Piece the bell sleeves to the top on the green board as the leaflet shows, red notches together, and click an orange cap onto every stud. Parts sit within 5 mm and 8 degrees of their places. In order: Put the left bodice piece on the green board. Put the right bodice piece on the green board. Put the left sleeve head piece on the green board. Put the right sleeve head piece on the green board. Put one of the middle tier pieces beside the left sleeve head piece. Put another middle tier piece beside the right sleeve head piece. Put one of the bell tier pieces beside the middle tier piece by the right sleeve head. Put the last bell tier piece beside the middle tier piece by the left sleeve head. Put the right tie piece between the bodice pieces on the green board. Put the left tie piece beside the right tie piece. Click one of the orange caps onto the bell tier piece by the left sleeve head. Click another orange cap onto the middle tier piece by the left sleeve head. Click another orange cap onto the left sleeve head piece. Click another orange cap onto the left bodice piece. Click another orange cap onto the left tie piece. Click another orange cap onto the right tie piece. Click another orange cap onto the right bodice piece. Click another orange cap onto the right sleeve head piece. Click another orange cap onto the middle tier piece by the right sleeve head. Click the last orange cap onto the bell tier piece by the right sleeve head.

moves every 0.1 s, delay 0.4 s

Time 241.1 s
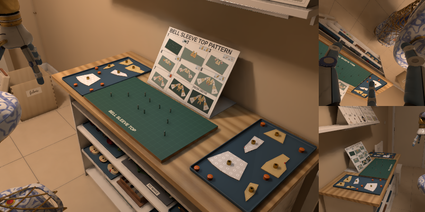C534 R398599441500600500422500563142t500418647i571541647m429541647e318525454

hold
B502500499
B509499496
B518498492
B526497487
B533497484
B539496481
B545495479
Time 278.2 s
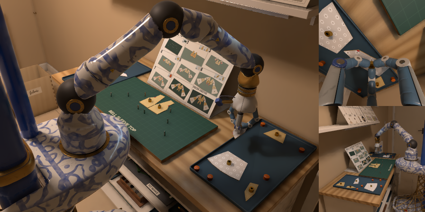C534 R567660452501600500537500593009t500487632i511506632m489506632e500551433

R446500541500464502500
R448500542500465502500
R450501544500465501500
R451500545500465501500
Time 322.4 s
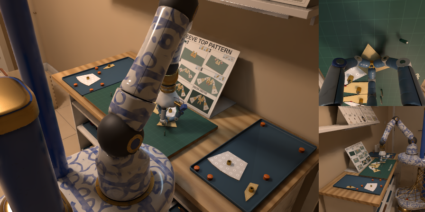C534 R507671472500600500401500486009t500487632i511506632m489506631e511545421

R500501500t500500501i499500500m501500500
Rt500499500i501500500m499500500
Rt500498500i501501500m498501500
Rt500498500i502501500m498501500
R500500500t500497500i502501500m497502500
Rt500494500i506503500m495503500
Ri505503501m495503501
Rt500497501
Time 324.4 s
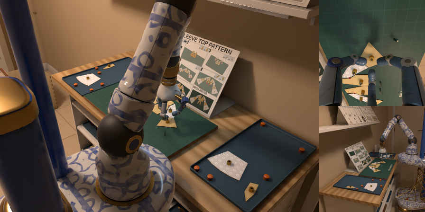C534 R509661471500600500401500487026t500479633i518510633m482510632e509540414

R544500453499519500500
R545500452499520500500
R545500452499520500500
R543501453499519499500
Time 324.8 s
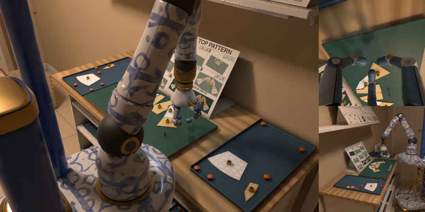C534 R523660456500600501400499509026t500479633i518510633m482510632e510536403

R541503456499518499500
R534507463499515499500
R525511474500511500500
R515511485500507499500
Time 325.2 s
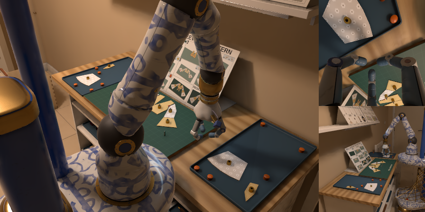C534 R541660436499600501407499537026t500479633i518510633m482510632e512534393

R506508493
R501504498
hold
hold
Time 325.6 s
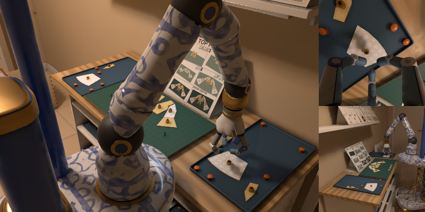C534 R556663421499600501417499556026t500479633i518510633m482510632e518536387

R500500500
hold
R501501500
R502503500
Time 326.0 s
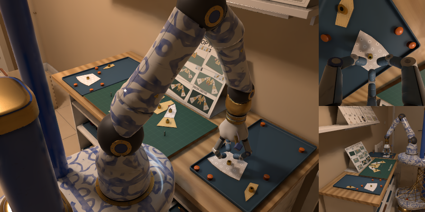C534 R557665419500600500419500558026t500479633i518510633m482510632e519537387

R502506500
R502509500
R502511500
R501513500
R501512500
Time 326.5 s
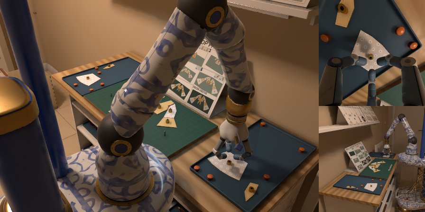C534 R558666419500600500419500558026t500479633i518510633m482510632e520537387

R500511500
R500508500
R500505500
R500503500
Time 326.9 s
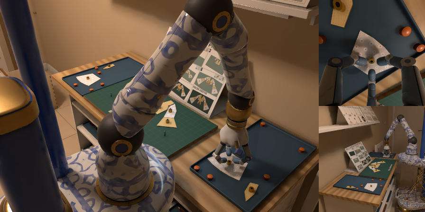C534 R558672419500600500418500558026t500479633i518510633m482510632e524540389

hold
hold
hold
Rt500506500i496498500m504498500
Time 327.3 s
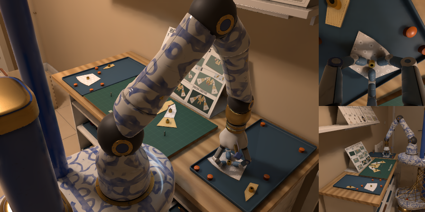C534 R558674419500600500419500558026t500479633i518510633m482510632e526542390

hold
Rt500505500i496497500m504498500
Rt500504500i496497500m504498500
Rt500504500i496497500m504498500
Rt500504500i495498500m504497500
Rt500499499i500500499m502499500
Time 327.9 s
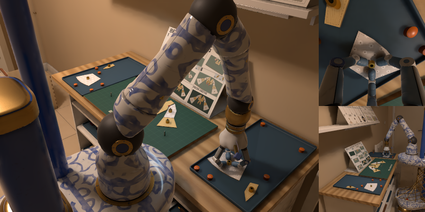C534 R558674419500600500419500558018t500484633i515509633m485509632e526542390

Rt500502498i496498497m503498498
Rt500505496i493496494m506496495
Rt500507495i490494493m508495493
R500497500t500506496i491495494
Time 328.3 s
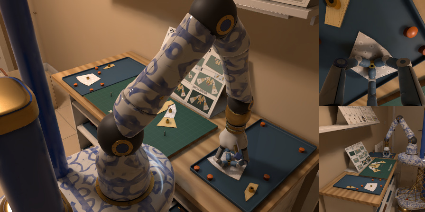C534 R558674419500600500419500558011t500487633i512507634m488507633e526542390

R500493500m508496495
R500485500
R500476500
R495471503500498501500
R487473508500495501500
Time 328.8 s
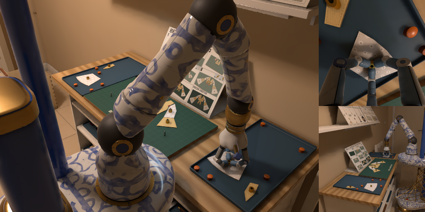C534 R558674419500600500419500558009t500487632i511506632m489506631e525541390

R475480516499491501500
R461489524499486500500
R451496531500482500500
R445500534501480501500
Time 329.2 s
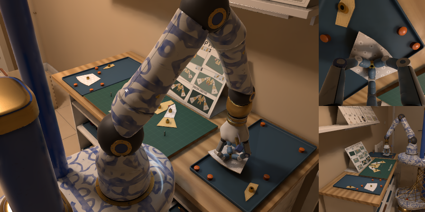C534 R558665419500600500418500557009t500487632i511506632m489506632e520537387

R444501535500480501500
R442500536500479501500
R443500536500479501500
R446501533501481501500i492494495
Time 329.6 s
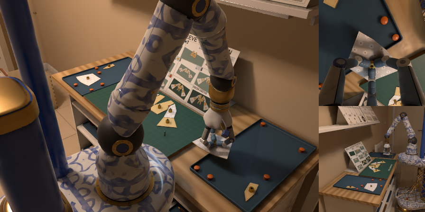C534 R543660428501600500409501541009t500487632i511506632m489506632e510533390

R454505529501484501500
R467509521501488501500
R480510513500492501500
R490507506
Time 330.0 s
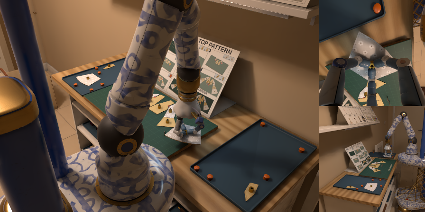C534 R520660443501600499401501513009t500487632i511506632m489506632e504531397

R497504502
hold
hold
hold
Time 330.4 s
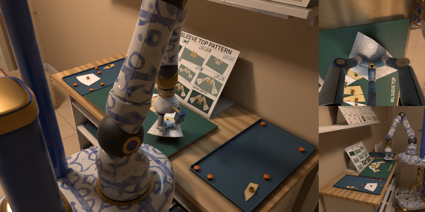C534 R505663452500600499400500494009t500487632i512506632m489506632e503533405

R500500500
R501502500501501500500
R501503500
R500503500
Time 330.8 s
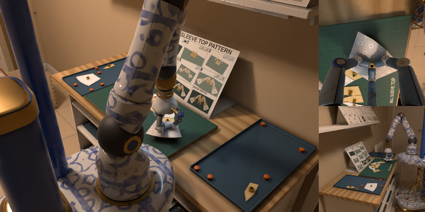C534 R504664453500600500400500494009t500487632i512506632m489506632e504534406

R500504500
R500505500
R500506500
R500507499
R500509499
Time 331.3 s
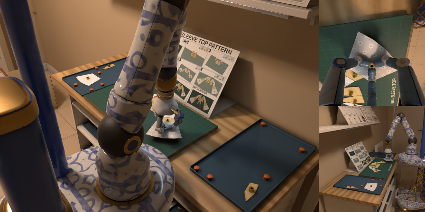C534 R504665453500600500400500494009t500487632i512506632m489506632e505535407

R500510500
R500508500
R500506500
R500504500t500505497i492494493
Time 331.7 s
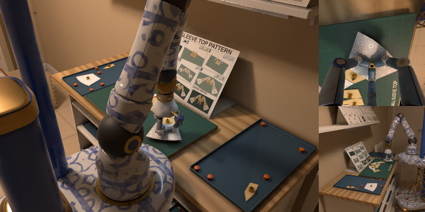C534 R504668452500600500400500494009t500487632i512506632m489506632e506536410

hold
hold
R500501500
Rt500504498i494495496m505497497
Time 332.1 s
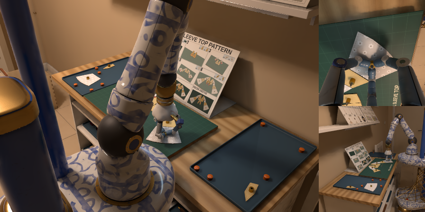C534 R504671453500600500400500494009t500487632i512506632m489506632e506537412

Rt500501499i498498499m502499499
R500500500t500499500i501500500m499500500
Rt500499500i501501500m499501500
Rt500498500i502501500m498501500
Rt500497500i502501500m498501500
Rt500494500i505503500m495503500
Rm495503500
Rt500496501i503503501m496503501
Rm497502501
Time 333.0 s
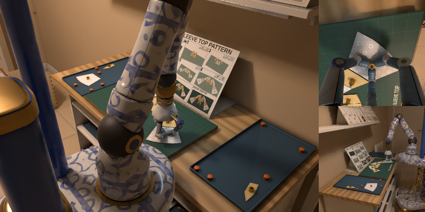C534 R504671453500600500400500494013t500485632i513507632m488507632e506538412

R500499500
R500494500
R500488500
R500479500
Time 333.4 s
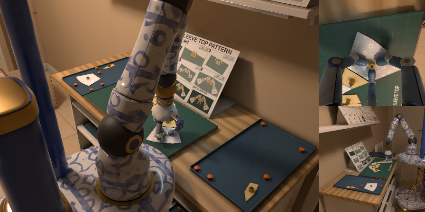C534 R504671453500600500400500494025t500479632i518510632m483510632e506538412

R500473500
R500475499
R500482499
R500492500
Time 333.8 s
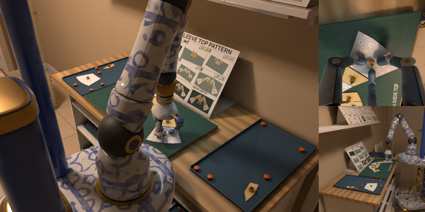C534 R504669453500600500400500494026t500479633i518510633m481511632e506536410

hold
R500500500
hold
hold
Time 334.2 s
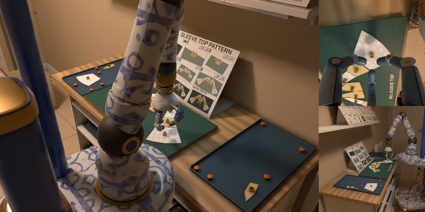C534 R504659452500600501400500494026t500479633i518510633m481511632e501532402

B500501500
B500505500
B500511500
B500517500
B500523500
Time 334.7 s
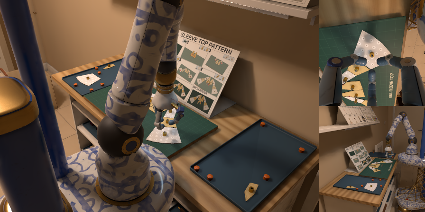C534 R504659453500600500400500494026t500479633i518510633m481511632e501532402

B500529499
B500534499
B499539500
B499544500
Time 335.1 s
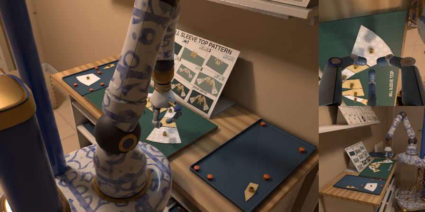C534 R501659457500600500400500494026t500479633i518510633m481511632e497532407

B500547499
B500550499
B500552499
B499554500
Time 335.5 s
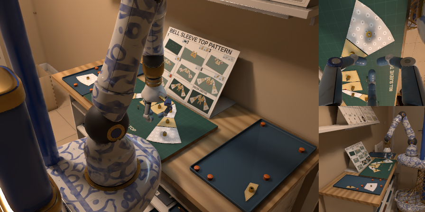C534 R493659466500600501400500495026t500479633i518510633m481511632e490532415

B499555500
B499557499
B500554499
B500553499
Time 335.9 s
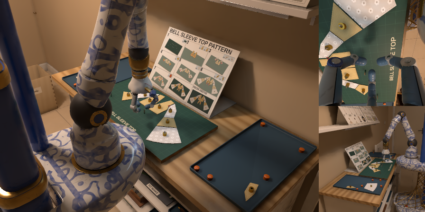C534 R479659481500600500400500495026t500479633i518510633m481511632e476532431

B500552500
B500550500
B500546499
B499542499
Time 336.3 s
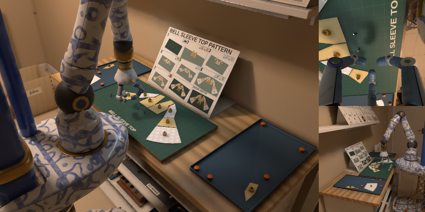C534 R464659499500600500400500495026t500479633i518510633m481511632e461532448

B499537500
B500532500
B500527499
B500522499
